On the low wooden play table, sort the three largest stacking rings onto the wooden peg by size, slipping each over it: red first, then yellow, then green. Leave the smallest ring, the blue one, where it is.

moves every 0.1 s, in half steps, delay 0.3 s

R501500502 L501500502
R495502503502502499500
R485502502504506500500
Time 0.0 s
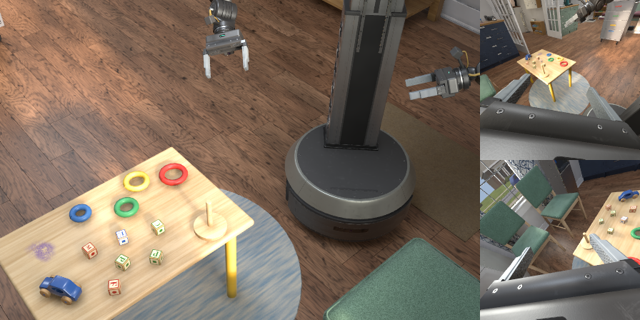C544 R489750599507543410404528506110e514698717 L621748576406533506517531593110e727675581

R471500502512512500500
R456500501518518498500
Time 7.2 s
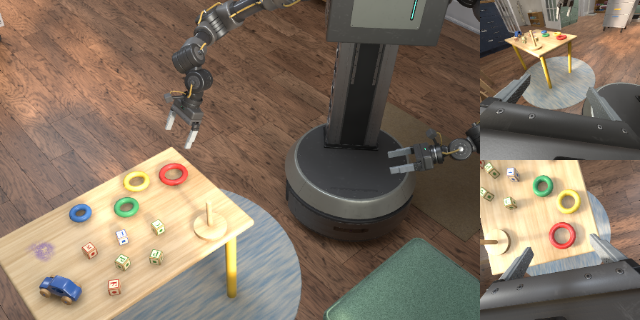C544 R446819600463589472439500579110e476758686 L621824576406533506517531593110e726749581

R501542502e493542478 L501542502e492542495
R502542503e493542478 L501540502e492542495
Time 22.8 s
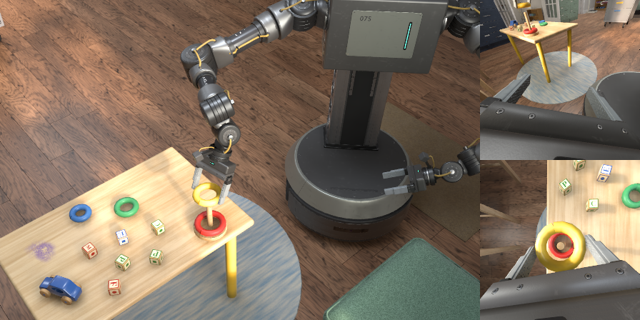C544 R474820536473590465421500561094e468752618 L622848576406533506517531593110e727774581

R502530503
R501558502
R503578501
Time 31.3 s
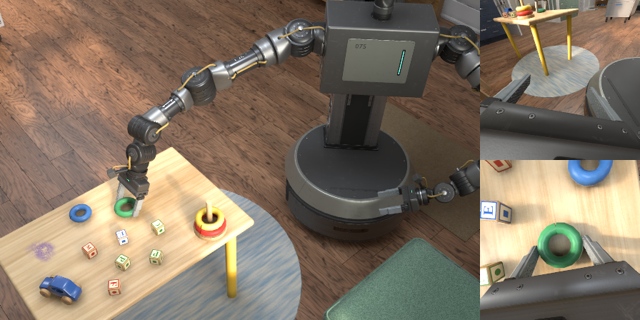C544 R404857556470591473433500574084e466776621 L622873576406533506517531593110e727800580

R577432480500494500500
R585438478500492500500
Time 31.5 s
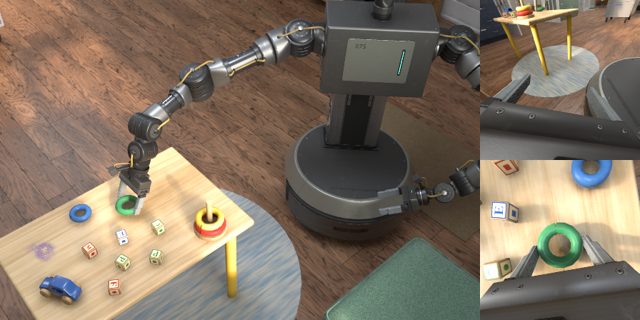C544 R407853555469591473433500574084e463774626 L622873576406533506517531593110e727800580

R589442477499490498500
R591448476501490497500
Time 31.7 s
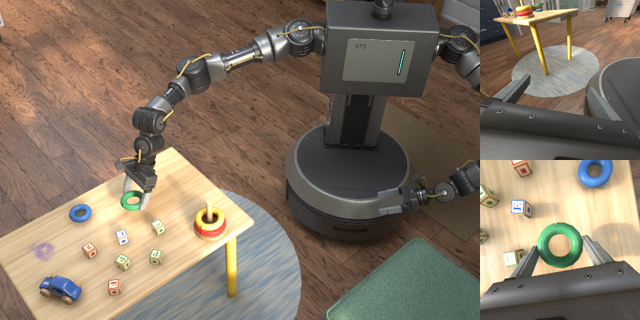C544 R413845554469591472433500574084e461771631 L622873576406533506517531593110e727800580

R593452475501490497500
R596456473500490500500e513484457
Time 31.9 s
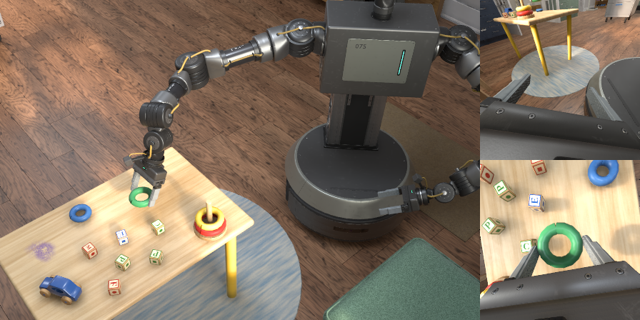C544 R422838551470591471430500572084e460769633 L622873576406533506517531593110e727800580

R598460472500490500500e514474454
R601462472500490500500e519472443
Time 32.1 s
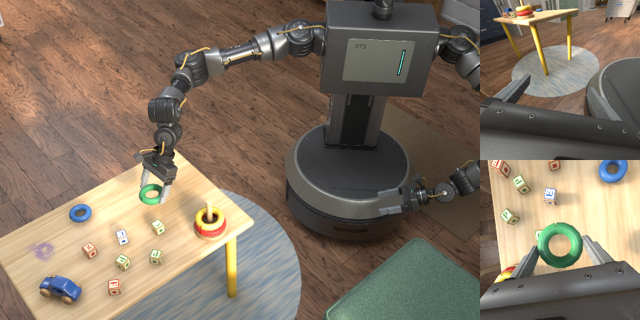C544 R431833549471591470428500569084e460767633 L622873576406533506517531593110e727800580

R601468472502490499500e521468440
R599476474502490499500e525466435
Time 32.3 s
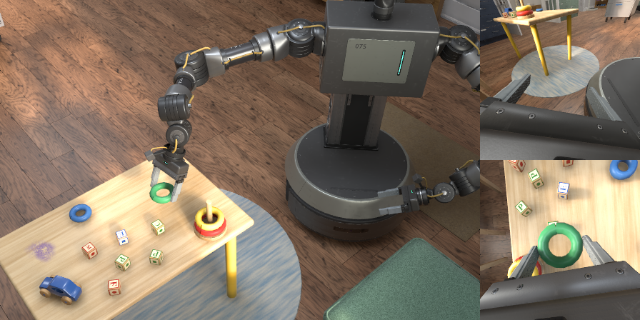C544 R441828546472591469425500567084e460765631 L622873576406533506517531593110e727800580

R595482474499492498500e526464436
R575490481500496500500e528472443
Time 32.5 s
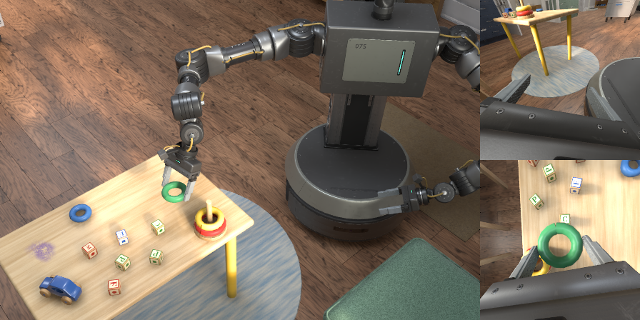C544 R451824543473591468423500564084e461762628 L622873576406533506517531593110e727799580

R558496487e526480451 Le494502499
R538502493e521488458
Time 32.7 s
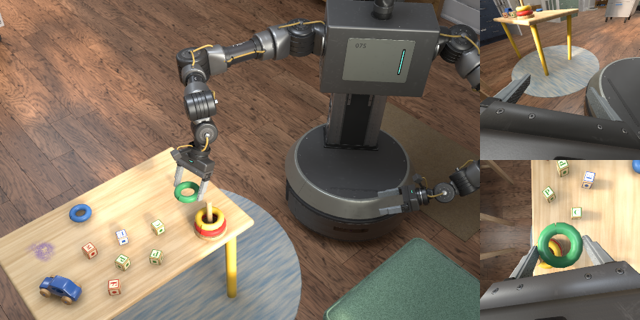C544 R461821540475591467421500561084e463758623 L621873576406533506517531593110e727799580

R521502496e517494471
Re512498478
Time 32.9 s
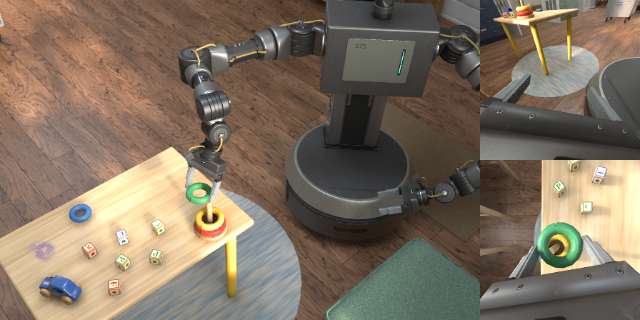C544 R470820538475591466420500560084e464755619 L622873576406533506517531593110e727799580

hold
hold
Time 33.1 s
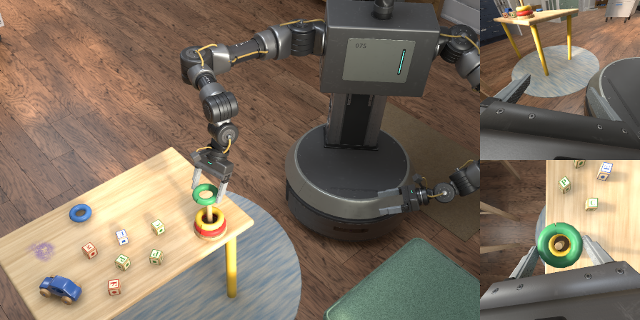C544 R474820537475591467420500560084e466753617 L622873576406533506517531593110e727799581

hold
R502512503
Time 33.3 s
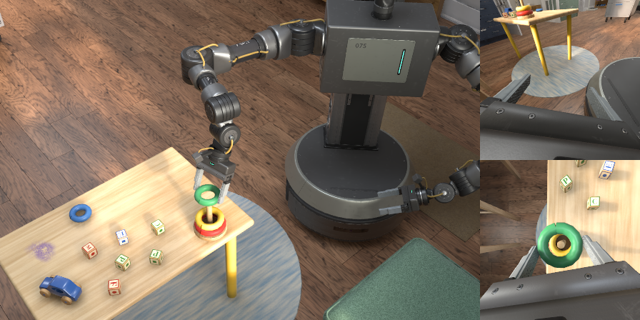C544 R475820536475591467420500560084e466752616 L622873576406533506517531593110e727800581

R502526503e510508482
R503548505e510510482
